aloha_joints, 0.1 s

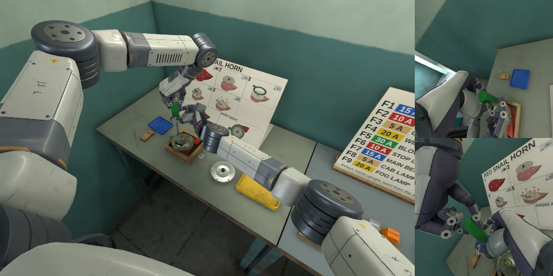R joints 59 -16 -85 50 -5 -13 145, 582 362 164, -5 95 -31, 100 6 0, 23, tips 15 20 124, 15 73 125, 7 43 74, -10 40 66, -21 39 59. L joints 100 38 -113 73 87 -109 154, 580 367 207, 0 0 -100, 54 -84 0, 12, tips 15 -28 124, 15 -64 125, 7 -45 63, -10 -43 56, -22 -42 51. Torso joints 777. Base. Head 24 48. Camera 123 31 646, 61 27 -74, 41 -91 0
[1.737, 0.657, -1.977, 1.266, 1.512, -1.908, 2.680, 0.12, 0.015, -0.028, 0.124, 0.015, -0.064, 0.125, 0.007, -0.045, 0.063, -0.010, -0.043, 0.056, -0.022, -0.042, 0.051, 1.028, -0.273, -1.481, 0.867, -0.092, -0.220, 2.531, 0.24, 0.015, 0.020, 0.124, 0.015, 0.073, 0.125, 0.007, 0.043, 0.074, -0.010, 0.040, 0.066, -0.021, 0.039, 0.059, 0.777, 0.000, 0.000, 0.000, 0.420, 0.838]

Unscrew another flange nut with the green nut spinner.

[1.735, 0.655, -1.976, 1.261, 1.513, -1.913, 2.681, 0.00, 0.016, -0.040, 0.121, 0.017, -0.052, 0.122, 0.007, -0.045, 0.063, -0.010, -0.043, 0.056, -0.022, -0.041, 0.051, 1.028, -0.271, -1.481, 0.870, -0.092, -0.221, 2.531, 0.24, 0.015, 0.020, 0.124, 0.015, 0.073, 0.125, 0.007, 0.043, 0.074, -0.010, 0.040, 0.066, -0.021, 0.039, 0.059, 0.777, 0.000, 0.000, 0.000, 0.418, 0.837]
